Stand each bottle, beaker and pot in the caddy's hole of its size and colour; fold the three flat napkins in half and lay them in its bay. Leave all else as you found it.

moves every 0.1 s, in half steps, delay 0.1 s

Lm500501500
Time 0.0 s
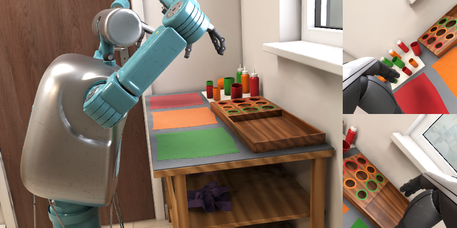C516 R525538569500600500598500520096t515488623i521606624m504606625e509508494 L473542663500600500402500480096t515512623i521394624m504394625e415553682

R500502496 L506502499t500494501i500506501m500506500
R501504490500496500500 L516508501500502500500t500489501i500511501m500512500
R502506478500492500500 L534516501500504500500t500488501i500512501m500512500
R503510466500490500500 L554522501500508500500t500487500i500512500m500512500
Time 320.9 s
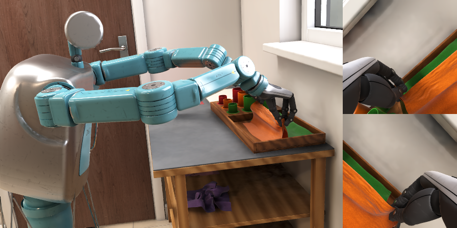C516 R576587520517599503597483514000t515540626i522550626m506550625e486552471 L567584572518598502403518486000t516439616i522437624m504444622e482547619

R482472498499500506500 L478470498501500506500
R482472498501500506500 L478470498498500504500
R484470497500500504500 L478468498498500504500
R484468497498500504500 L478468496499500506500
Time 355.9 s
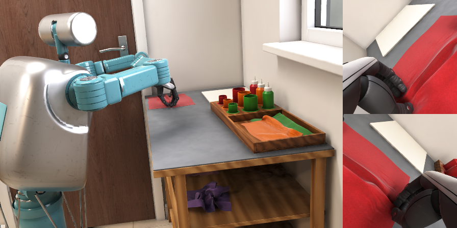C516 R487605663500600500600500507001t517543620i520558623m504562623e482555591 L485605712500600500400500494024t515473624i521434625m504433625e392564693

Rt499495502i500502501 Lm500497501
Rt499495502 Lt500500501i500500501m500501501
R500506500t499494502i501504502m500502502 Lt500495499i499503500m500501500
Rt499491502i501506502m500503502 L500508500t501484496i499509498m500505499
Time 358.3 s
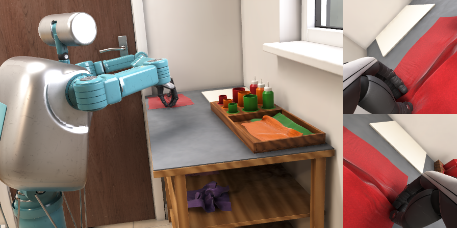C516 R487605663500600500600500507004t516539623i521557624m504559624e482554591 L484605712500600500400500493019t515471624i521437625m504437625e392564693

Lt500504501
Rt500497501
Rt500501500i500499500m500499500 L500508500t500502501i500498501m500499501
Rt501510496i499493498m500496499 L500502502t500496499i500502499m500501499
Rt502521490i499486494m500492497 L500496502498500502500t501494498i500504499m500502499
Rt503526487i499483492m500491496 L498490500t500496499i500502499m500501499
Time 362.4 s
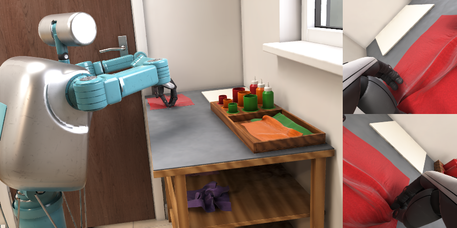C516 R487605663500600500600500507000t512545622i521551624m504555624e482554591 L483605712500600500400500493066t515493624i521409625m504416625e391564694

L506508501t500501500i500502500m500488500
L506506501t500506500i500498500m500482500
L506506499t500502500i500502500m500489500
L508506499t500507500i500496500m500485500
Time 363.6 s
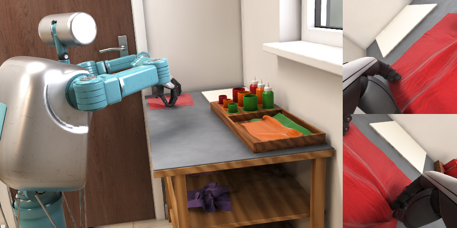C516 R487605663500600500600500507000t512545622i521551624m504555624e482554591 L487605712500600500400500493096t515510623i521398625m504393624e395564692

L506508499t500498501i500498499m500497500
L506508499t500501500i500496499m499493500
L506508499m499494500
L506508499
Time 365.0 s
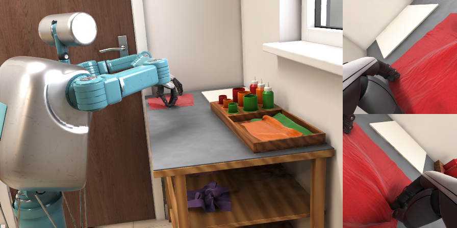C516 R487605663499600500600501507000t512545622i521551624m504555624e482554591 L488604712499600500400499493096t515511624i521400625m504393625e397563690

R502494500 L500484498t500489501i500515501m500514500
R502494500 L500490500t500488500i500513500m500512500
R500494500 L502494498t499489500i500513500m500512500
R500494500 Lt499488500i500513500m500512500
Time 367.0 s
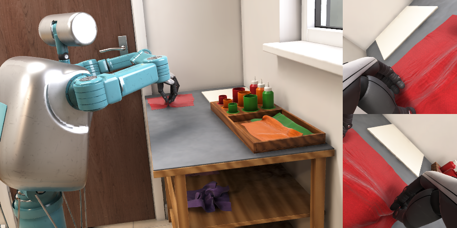C516 R487600663499600500600501507000t512545622i521551624m504555625e482552591 L488603711498600500400498493039t515480624i521426625m504426626e397562690

L500508500
L500508500
hold
hold
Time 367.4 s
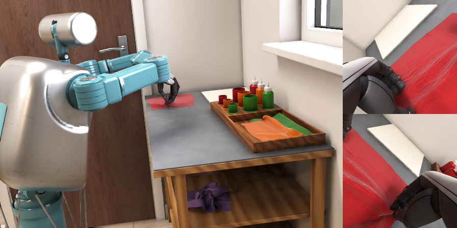C516 R487600663499600500600501507000t512545622i521551624m504555625e482552591 L488604711498600500400498493040t515481624i521426625m504426626e397563690

hold
hold
L500502500
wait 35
Li500499500m500501499
L498496500498500498500t500499500
L498492502498500496500t500490499i500505500m500504499
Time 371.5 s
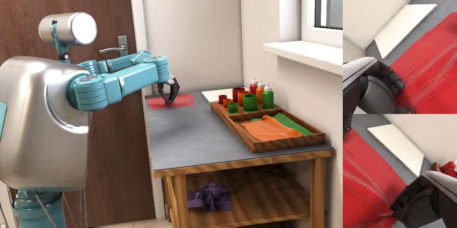C516 R487600663499600500600501507000t512545622i521551624m504555625e482552591 L488604711499600499400499493039t515480624i521425625m504427625e397563690

L498492502t501479495i500513498m500507498
Lt503469490i500520495m500511497
L500498500t503472490i500519495m500511497
Lt499511504i500496502m500500502
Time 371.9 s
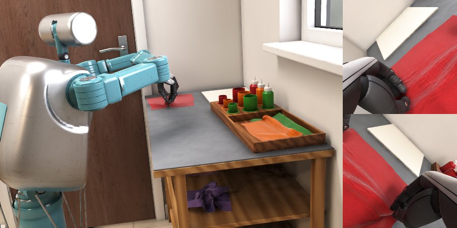C516 R487600663499600500600501507000t512545622i521551624m504555625e482552591 L488603711500600499400500493000t517452617i521443622m504438622e396563691

Lt498513506i500495503m500497502
Lt498519506i500493503m500496503
hold
L500504500
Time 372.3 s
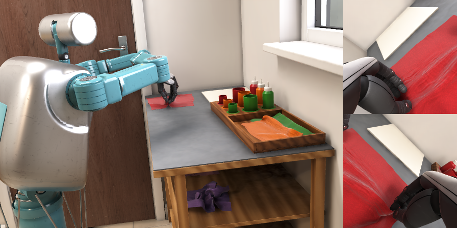C516 R487600663499600500600501507000t512545622i521551624m504555625e482552591 L488603711500600499400500493022t515471624i521435625m504434625e396563691

L500506500t500502501i500499500
L500508500
L500506500
L500506500
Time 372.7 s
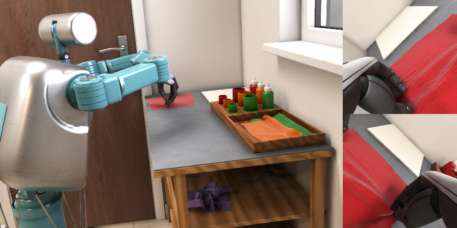C516 R487600663499600500600501507000t512545622i521551624m504555625e482552591 L488604711500600499400500493023t515472625i521435625m504434625e396563691

L500506500
L500508500
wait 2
L500508500
hold
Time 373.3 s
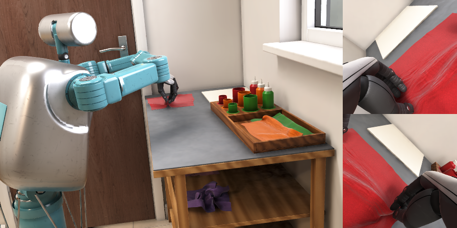C516 R487600663499600500600501507000t512545622i521551624m504555625e482552591 L488605711500600499400500493023t515473624i521435625m504434625e396564691

hold
hold
Lt501500499
hold
hold
Lt501499500
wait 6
Lt500499501
hold
hold
Lm501499500
hold
hold
hold
Lm499500500
Lt500501499
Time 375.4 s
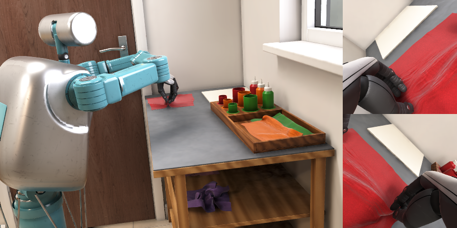C516 R487600663499600500600501507000t512545622i521551624m504555625e482552591 L488605711500600499400500493023t515472624i521435625m504434625e396564691

hold
hold
hold
Lm500500501
hold
Lt501500501
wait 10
L500508502500500504500
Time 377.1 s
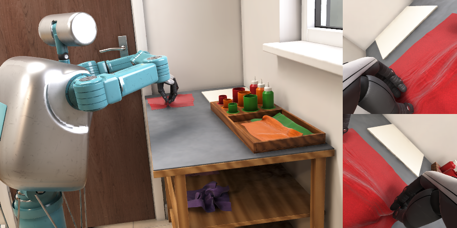C516 R487600663499600500600501507000t512545622i521551624m504555625e482552591 L488605711500600499400500493023t515472625i521435625m504434625e396564691

L500508502499500506500
L498508500
Lt501495499i500502500m500503500
L494508501t500494499i500504500m500505500
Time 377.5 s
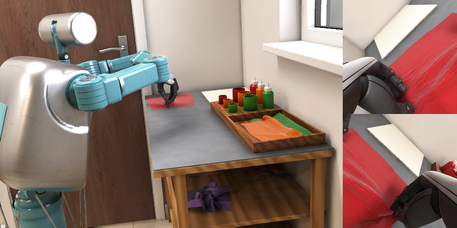C516 R487600663499600500600501507000t512545622i521551624m504555625e482552591 L488605711498600499400498494023t515472625i521435625m504434625e397563690

L492508501
L490510501t499496500i500504500m500500499
L490510501i500504500
L490508501t500497500i500504500m500499500
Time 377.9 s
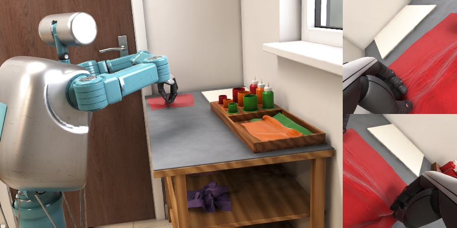C516 R487600663499600500600501507000t512545622i521551624m504555625e482552591 L487605711498600499400498494014t515466624i521439625m504435625e396564691

L490510501t500497501i500501500
L492510501t500497500
L492510501t500496500m500499500
Lt500495500
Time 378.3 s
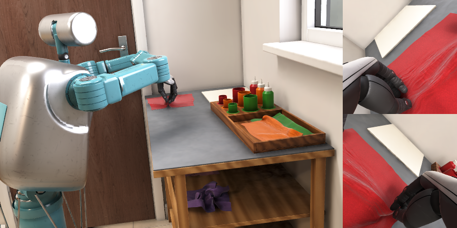C516 R487600663499600500600501507000t512545622i521551624m504555625e482552591 L486604711499600499400499493012t515463624i521436626m504435625e395564692

L494510501i500503499
Lt500496500
Lt500494500
hold
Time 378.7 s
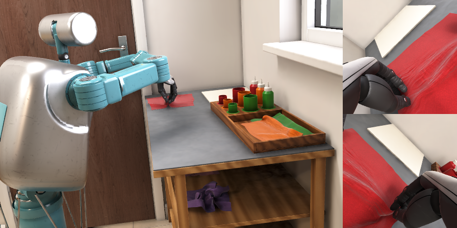C516 R487600663499600500600501507000t512545622i521551624m504555625e482552591 L486604711499600499400499493009t515458625i521435626m504434625e394564692

hold
Lt500494497i500511498m500505499
R500496500 Lt502481492i499519495m500509498
R500492500 Lt503471485i499526490m500512496
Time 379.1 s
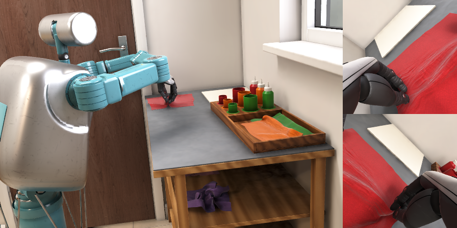C516 R487600663499600500600501507000t512545622i521551624m504555625e482552591 L486604711499600499400499493000t516451623i521438626m504436625e394564692

R502486500 Lt504473485i498523490m501510496
R502484500 Lt500508503i498501500m500499502
R500488500 Lt500513505i496493503m500497502
Lt500505502i496498501m500501500
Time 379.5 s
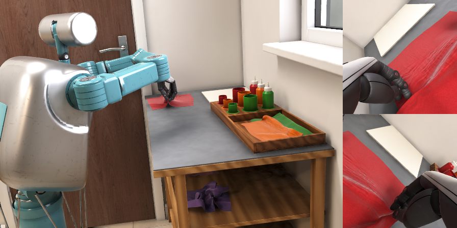C516 R488597663499600500600501507000t512545622i521551624m504555625e482551591 L485605711498600499400498493000t516439618i524449623m504443624e394564692

R500500502 Lt503491495i497511495m501505498
Lt505486491i498516492m501507497
hold
L500500500500500500500t505486491
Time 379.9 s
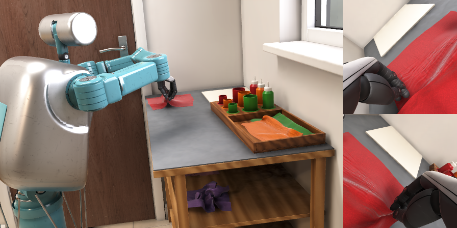C516 R488597663499600500600501507000t512545622i521551624m504555625e482551591 L486605711498600499400498493000t513438618i520451622m503443623e394564692

Li500512494
hold
hold
Lt504487492i497510495
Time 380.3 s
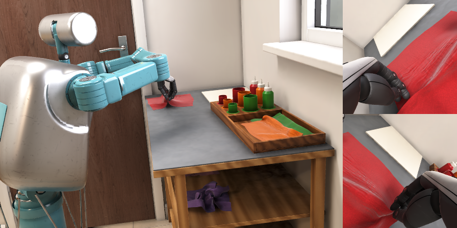C516 R488597663499600500600501507000t512545622i521551624m504555625e482551591 L485605711498600499400498493000t515438617i523453621m504444623e394564692

L500498500
L500492500502500498500
L500486500502500496500t505489494i500509496m501505498
L498482502t504508502i501496501m501496500
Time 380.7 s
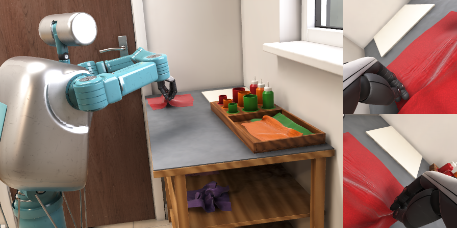C516 R488597663499600500600501507000t512545622i521551624m504555625e482551591 L486604711499600500400499494000t512438617i520452622m503443623e394564692

L500480502t501532508i500480504m500480502
L500484500t501553508i500465504m501473503
L500488498t498552508i501469504m500477503
L498494500t502537502i500475501m501485500
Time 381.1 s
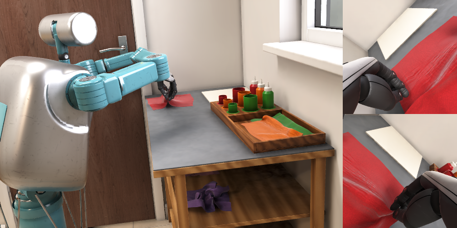C516 R488597663499600500600501507000t512545622i521551624m504555625e482551591 L485600711500600500400500493028t513469625i522429626m503423626e394562692

L498496500
Lt502505499
L498500500t501502500
L496500500
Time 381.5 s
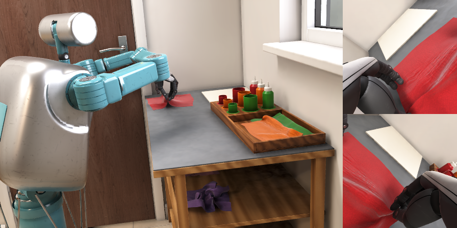C516 R488597663499600500600501507000t512545622i521551624m504555625e482551591 L485600711500600500400500493064t515492624i522414626m504413625e393562693

hold
L496500498
hold
L496502500
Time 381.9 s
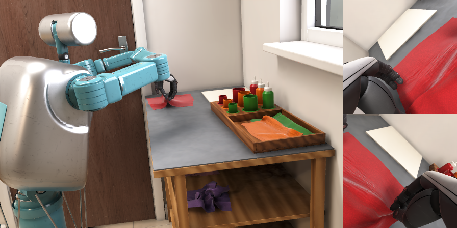C516 R488597663499600500600501507000t512545622i521551624m504555625e482551591 L484599711500600500400500493064t515493624i521414626m504413625e392562693

hold
L498500500
L496500500
L496500500
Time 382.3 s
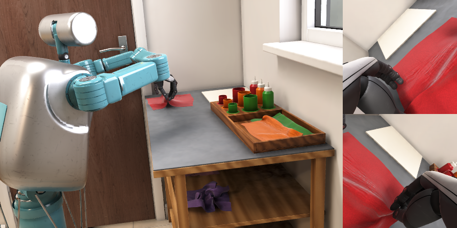C516 R488597663499600500600501507000t512545622i521551624m504555625e482551591 L484600711500600500400500493064t515493624i521414626m504413625e391562694

hold
L500502500
L500506500
L500508500
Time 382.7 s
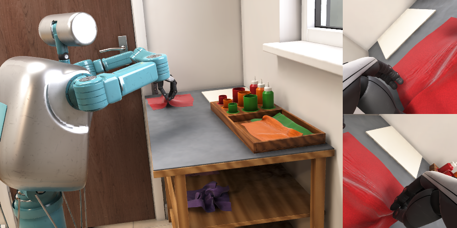C516 R488597663499600500600501507000t512545622i521551624m504555625e482551591 L483600711500600499400500493064t515493624i521414626m504413625e391563694

L500512500
L500514500
L500514500
L500510500
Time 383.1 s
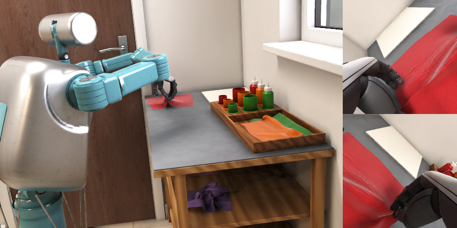C516 R488597663499600500600501507000t512545622i521551624m504555625e482551591 L483603711499600499400499493064t515493624i521414626m504413625e391564694

L500506498
L500504498
L500502500
hold
